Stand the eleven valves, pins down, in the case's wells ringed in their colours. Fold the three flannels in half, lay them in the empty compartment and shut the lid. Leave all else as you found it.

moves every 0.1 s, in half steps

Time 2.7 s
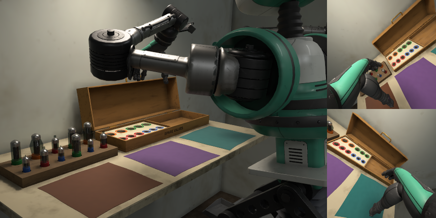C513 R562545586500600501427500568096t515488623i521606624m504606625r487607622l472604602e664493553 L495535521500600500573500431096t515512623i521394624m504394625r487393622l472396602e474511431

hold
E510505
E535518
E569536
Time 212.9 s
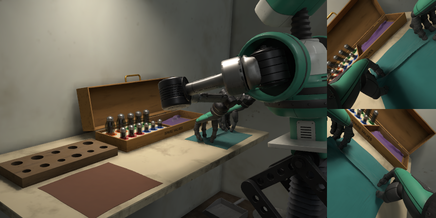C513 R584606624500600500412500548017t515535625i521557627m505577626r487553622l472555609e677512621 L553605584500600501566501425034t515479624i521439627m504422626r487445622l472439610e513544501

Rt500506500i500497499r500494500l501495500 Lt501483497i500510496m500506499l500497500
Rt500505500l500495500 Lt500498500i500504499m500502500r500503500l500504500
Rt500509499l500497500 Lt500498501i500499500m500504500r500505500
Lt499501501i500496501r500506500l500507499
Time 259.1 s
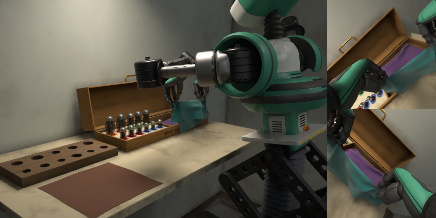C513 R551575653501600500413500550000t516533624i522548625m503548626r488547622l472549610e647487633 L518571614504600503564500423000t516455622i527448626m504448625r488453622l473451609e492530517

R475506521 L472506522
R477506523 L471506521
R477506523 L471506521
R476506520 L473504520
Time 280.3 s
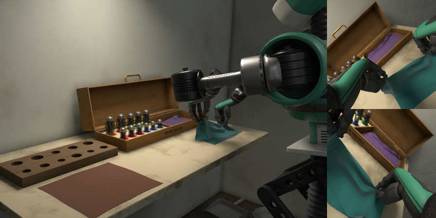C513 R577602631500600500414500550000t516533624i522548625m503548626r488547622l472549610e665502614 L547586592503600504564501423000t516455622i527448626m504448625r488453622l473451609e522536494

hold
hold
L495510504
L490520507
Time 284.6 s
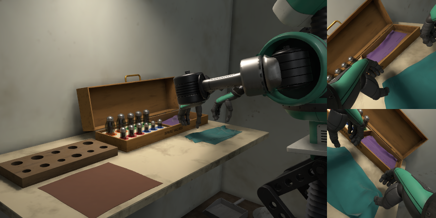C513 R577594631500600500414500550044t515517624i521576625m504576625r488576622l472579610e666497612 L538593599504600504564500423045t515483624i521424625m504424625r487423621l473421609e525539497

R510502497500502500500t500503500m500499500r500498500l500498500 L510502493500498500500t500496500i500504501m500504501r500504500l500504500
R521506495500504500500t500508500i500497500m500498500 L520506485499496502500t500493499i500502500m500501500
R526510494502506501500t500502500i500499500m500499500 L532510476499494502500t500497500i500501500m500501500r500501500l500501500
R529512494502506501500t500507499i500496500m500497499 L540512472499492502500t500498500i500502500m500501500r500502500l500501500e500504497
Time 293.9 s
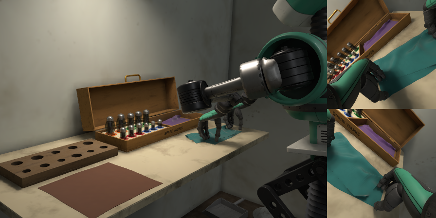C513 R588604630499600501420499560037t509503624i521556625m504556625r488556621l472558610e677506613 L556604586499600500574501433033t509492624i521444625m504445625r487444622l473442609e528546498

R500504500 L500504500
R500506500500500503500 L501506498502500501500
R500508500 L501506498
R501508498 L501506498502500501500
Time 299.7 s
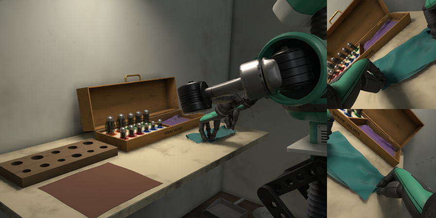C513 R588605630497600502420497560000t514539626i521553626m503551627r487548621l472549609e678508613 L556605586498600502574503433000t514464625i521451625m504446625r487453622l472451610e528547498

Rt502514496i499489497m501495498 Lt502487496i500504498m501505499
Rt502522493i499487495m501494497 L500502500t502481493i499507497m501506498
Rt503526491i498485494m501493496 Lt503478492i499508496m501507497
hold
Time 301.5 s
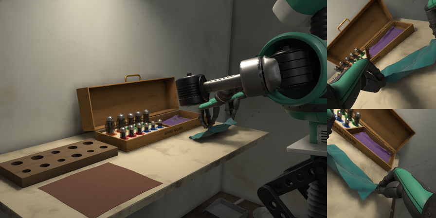C513 R588591631498600502420497560000t513541626i519553626m503551626r487547621l472549609e682501610 L555590587498600502574503433000t513461624i520455624m504450625r487454622l472451610e526541498

R500476500 L499476502
R500486500 L499486502
hold
hold
hold
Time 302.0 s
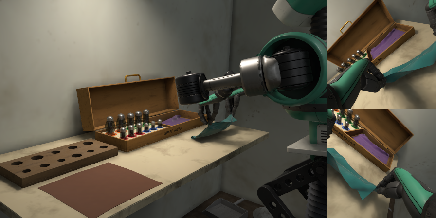C513 R588588631498600501420497560000t513541626i519553626m503551626r487547621l472549609e683500610 L554587588498600502574503433000t513461624i520455624m504450625r487454622l472451610e526539499

hold
hold
R500488500 L500488500
R499476502 L497476500
R499464502 L497462500e494480501
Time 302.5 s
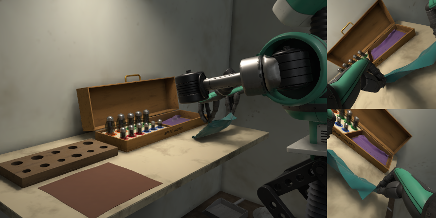C513 R588585631498600501420497560000t513541626i519553626m503551626r487547621l472549609e684499609 L554584588498600502574503433000t513461624i520455624m504450625r487454622l472451610e526539499

R499456502 L496456502e495476504
R499450502 L498450503e497476505
R499448502 L498450503e498478503
R499448502 L498448503e498476503
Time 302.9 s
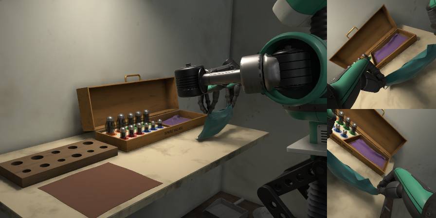C513 R587574631498600501420497560000t513541626i519553626m503551626r487547621l472549609e687496607 L554574589498600502574503433000t513461624i520455624m504450625r487454622l472451610e525534500

R497448500 L496448502
R497450500 L496450502
R499454502 L498454503
R499464502 L498464503
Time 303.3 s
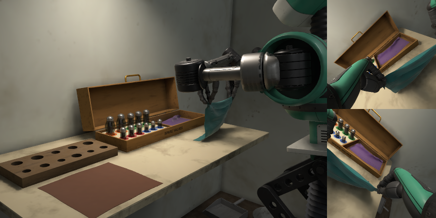C513 R587564631498600501420497560000t513541626i519553626m503551626r487547621l472549609e689493605 L553564589498600502574503433000t513461624i520455624m504450625r487454622l472451610e525529501

R499476502 L499474502
R500488500
R500496500 L500496500
hold
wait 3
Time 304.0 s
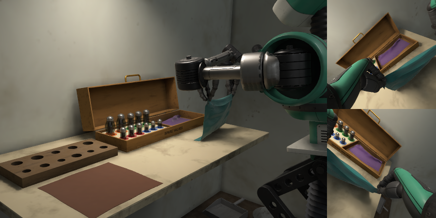C513 R587562632498600501420497560000t513541626i519553626m503551626r487547621l472549609e689492605 L553562589498600502574503433000t513461624i520455624m504450625r487454622l472451610e525528501

R498488496 L498488496
R495476494501500498500 L493476493
R491464491 L490462490500500497500
R489458492498498499500 L489456487
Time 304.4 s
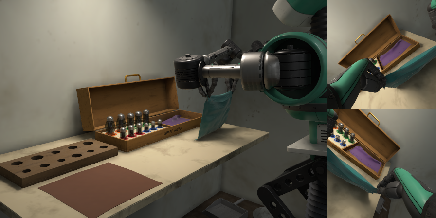C513 R586557630498600501420498560000t513541626i519553626m503551626r487547621l472549609e689490604 L551556588499600501574502433000t513461624i520455624m504450625r487454622l472451610e524526500

R490456490498498499500 L489456487498502499500
R490456490500496497500 L489456487498502499500e493474490
R490456490 L488454489
R489456492498498499500 L489456487
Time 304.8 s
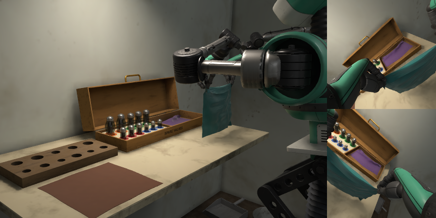C513 R583548628500600501419499558000t513541626i519553626m503551626r487547621l472549609e687486603 L549547585499600501573501432000t513461624i520455624m504450625r487454622l472451610e523522498

R491464491 L493466490498500499500
R495474494 L493474493
R497488498500498500500
L498494499
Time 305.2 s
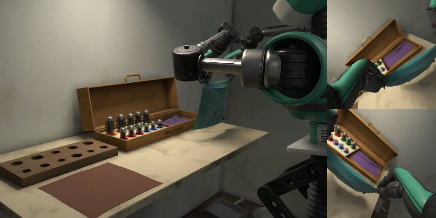C513 R582543627500600500418500557000t513541626i519553626m503551626r487547621l472549609e686484602 L548542584500600500573500432000t513461624i520455624m504450625r487454622l472451610e522519497

hold
hold
hold
B502500500
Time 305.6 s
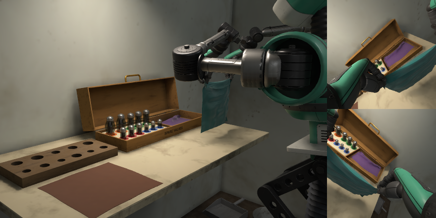C513 R582543627500600500418500557000t513541626i519553626m503551626r487547621l472549609e686484602 L548542584500600500573500432000t513461624i520455624m504450625r487454622l472451610e522519497

B507500500
B514500500
B521500500
B527500500
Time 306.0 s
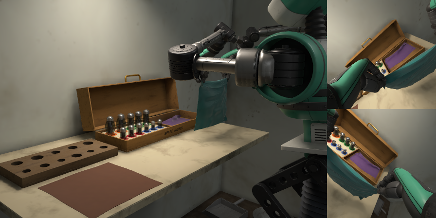C513 R578543632500600500418500557000t513541626i519553626m503551626r487547621l472549609e682484606 L544542588499600500573501432000t513461624i520455624m504450625r487454622l472451610e518519501

B532500500
B536500500
R500498500 L500500500 B538500500
B537500500
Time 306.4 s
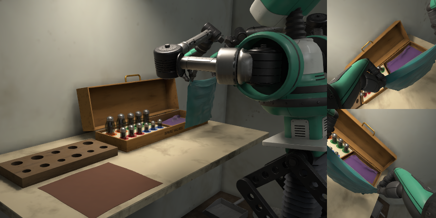C513 R566543642500600500418500557000t513541626i519553626m503551626r487547621l472549609e672484616 L532542599500600500573500432000t513461624i520455624m504450625r487454622l472451610e508519511

B535500500
B532500500
B528500500
B522500500
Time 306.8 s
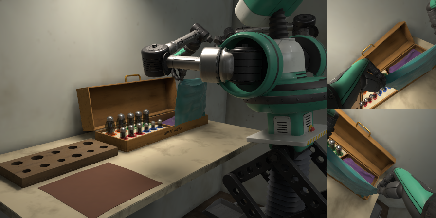C513 R557543651500600500418500557000t513541626i519553626m503551626r487547621l472549609e662484625 L522543608500600500573500432000t513461624i520455624m504450625r487454622l472451610e498519520

B515500500
B507500500
hold
hold
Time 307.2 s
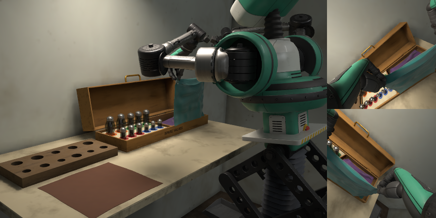C513 R555543653500600500418500557000t513541626i519553626m503551626r487547621l472549609e659484628 L521542609500600500573500432000t513461624i520455624m504450625r487454622l472451610e495519523

hold
hold
hold
hold
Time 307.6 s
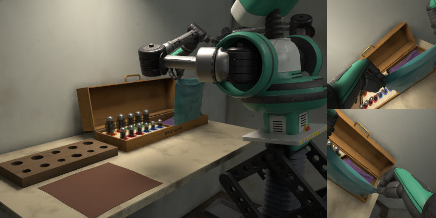C513 R555543653500600500418500557000t513541626i519553626m503551626r487547621l472549609e659484628 L521543610500600500573500432000t513461624i520455624m504450625r487454622l472451610e495519523

hold
hold
hold
hold
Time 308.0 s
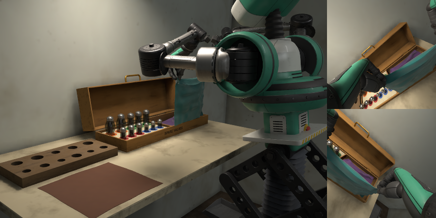C513 R555543653500600500418500557000t513541626i519553626m503551626r487547621l472549609e659484628 L521542609500600500573500432000t513461624i520455624m504450625r487454622l472451610e495519523

hold
hold
hold
hold
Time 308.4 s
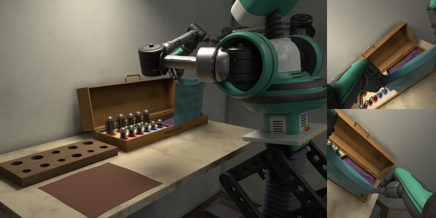C513 R555543653500600500418500557000t513541626i519553626m503551626r487547621l472549609e659484628 L521542609500600500573500432000t513461624i520455624m504450625r487454622l472451610e495519523

hold
hold
hold
hold
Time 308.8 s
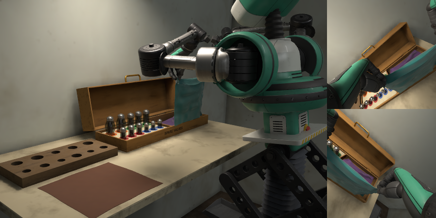C513 R555543653500600500418500557000t513541626i519553626m503551626r487547621l472549609e659484628 L521542609500600500573500432000t513461624i520455624m504450625r487454622l472451610e495519523

R495498504 L495500504
R489498509 L489500509
R486500512 L485500511
R485500514 L485500511
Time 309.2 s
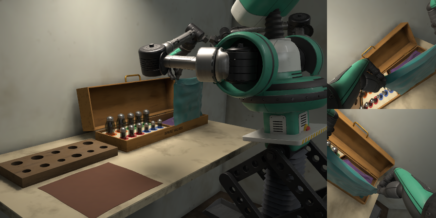C513 R553543655500600500418500557000t513541626i519553626m503551626r487547621l472549609e657484628 L518543611500600500573500432000t513461624i520455624m504450625r487454622l472451610e495519523

R486500512 L485500511
R485502511 L486500512
R486504512 L487504511
R487508511 L489508509500502500500
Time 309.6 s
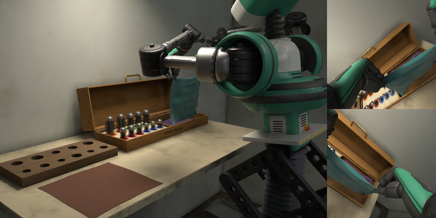C513 R550544658500600500418500557000t513541626i519553626m503551626r487547621l472549609e653483629 L516543614500600500573500432000t513461624i520455624m504450625r487454622l472451610e495520524

R490512507 L489514509
R491516506 L490516507
R494514505 L494514505
R495510504 L495512504
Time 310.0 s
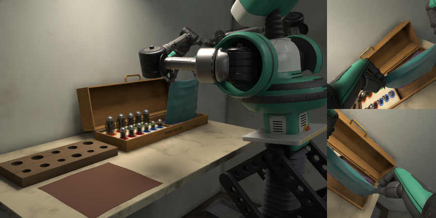C513 R548547659500600500418500557000t513541626i519553626m503551626r487547621l472549609e650483629 L514546615500600500573500431000t513461624i520455624m504450625r487454622l472451610e495521524

R498506503
hold
hold
hold
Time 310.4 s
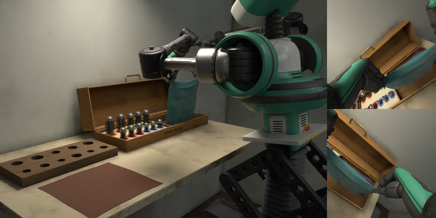C513 R548548659500600500418500557000t513541626i519553626m503551626r487547621l472549609e650483630 L513547616500600500573500431000t513461624i520455624m504450625r487454622l472451610e495522524

hold
hold
hold
hold
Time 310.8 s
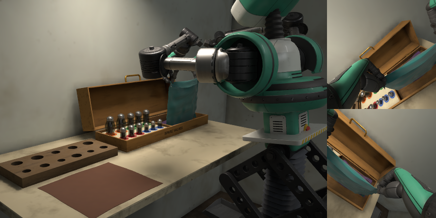C513 R548548659500600500418500557000t513541626i519553626m503551626r487547621l472549609e650483630 L513547616500600500573500431000t513461624i520455624m504450625r487454622l472451610e495522524

hold
hold
hold
hold
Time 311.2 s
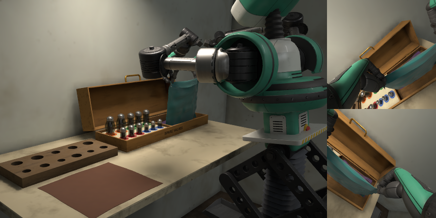C513 R548547659500600500418500557000t513541626i519553626m503551626r487547621l472549609e650483630 L513547616500600500573500431000t513461624i520455624m504450625r487454622l472451610e495522524

hold
hold
hold
hold
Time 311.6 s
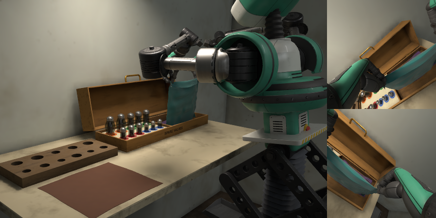C513 R548547659500600500418500557000t513541626i519553626m503551626r487547621l472549609e650483630 L513547616500600500573500431000t513461624i520455624m504450625r487454622l472451610e495522524

hold
hold
hold
hold
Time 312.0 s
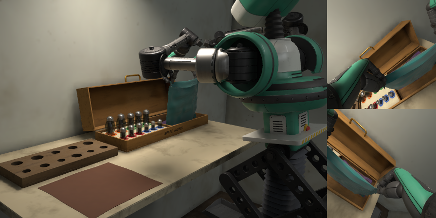C513 R548547659500600500418500557000t513541626i519553626m503551626r487547621l472549609e650483630 L513547616500600500573500431000t513461624i520455624m504450625r487454622l472451610e495522524

hold
R506504495 L506502495
R513506489 L513506489
R515508486 L515508486
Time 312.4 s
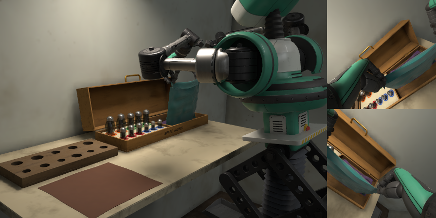C513 R549548658500600500418500557000t513541626i519553626m503551626r487547621l472549609e651483629 L515548614500600500573500431000t513461624i520455624m504450625r487454622l472451610e495522523

R518508486 L515508486
R516510487 L515510486
R514512488 L514512488
R507514493 L509514494
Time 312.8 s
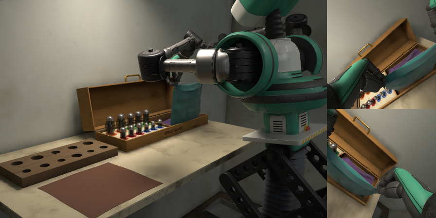C513 R552551655500600500418500557000t513541626i519553626m503551626r487547621l472549609e654484629 L518550612500600500573500432000t513461624i520455624m504450625r487454622l472451610e495524522

R503516500 L503516500
R495516504 L495516504
R490514507 L490514507
R484510513500502500500 L484512513
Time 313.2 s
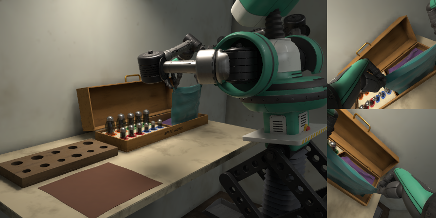C513 R551554657500600500418500557000t513541626i519553626m503551626r487547621l472549609e653485630 L517553613500600500573500431000t513461624i520455624m504450625r487454622l472451610e495525522

R478510517 L478512517e500496503
R477510518 L477510518
R477510518 L474508519
R476508517 L477508518
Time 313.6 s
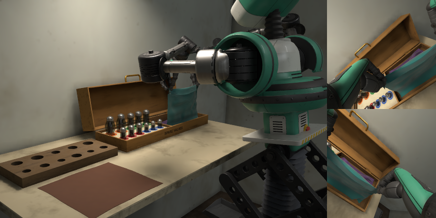C513 R546556660500600500419500558000t513541626i519553626m503551626r487547621l472549609e647484631 L512555617500600500573500431000t513461624i520455624m504450625r487454622l472451610e495525523

R477510518 L477510518
R477512518 L477514518
R477514518 L477516515
R478518517 L478520517
